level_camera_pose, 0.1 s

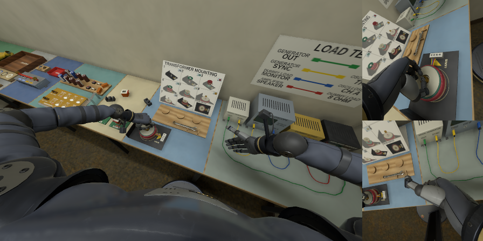R 196 507 193, -81 58 -1, 49 70 52, 30, tips 86 61 87, 21 106 124, 4 107 125, -13 107 121, -29 103 103. L -213 667 366, 0 100 -1, -96 -1 -29, 8, tips 18 -31 107, 18 -63 108, 7 -43 74, -10 -40 66, -21 -40 59. Base. Head 10 57. Camera 734, 0 84 54, 100 0 0
R549627298419558499549570552030t500500500i500500500m500500500r500500500l500500500 L447667342500600499404499471008t500500500i500500500m500500500r500500500l500500500 B500500500 E500500

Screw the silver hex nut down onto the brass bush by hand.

Ri500499500l501501499 L446667342500600499410499457008l500501501
